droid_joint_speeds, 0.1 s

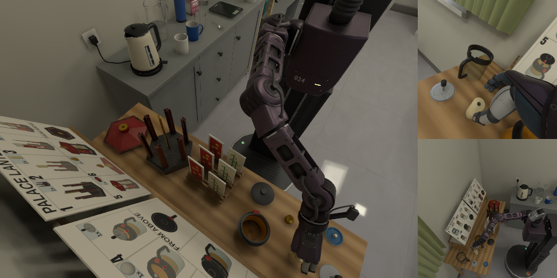R joints 92 -5 -114 60 70 -43 81, 611 162 116, -3 25 -97, 100 9 0, 54, tips 13 6 105, 20 72 105, 5 73 105, -8 34 56, -18 33 50. Torso joints 675. Base. Camera 758 -68 732, -48 -24 -84, -45 89 1

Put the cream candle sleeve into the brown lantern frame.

[-0.26, 0.09, 0.52, -0.03, -0.37, -0.28, -0.20, 0.33, 0.000, 0.000, 0.000, 0.000, 0.000, 0.000, 0.000, 0.000, 0.000, 0.000, 0.000, 0.000, 0.000, 0.000, 0.000, -0.008, 0.000, 0.000, 0.00]
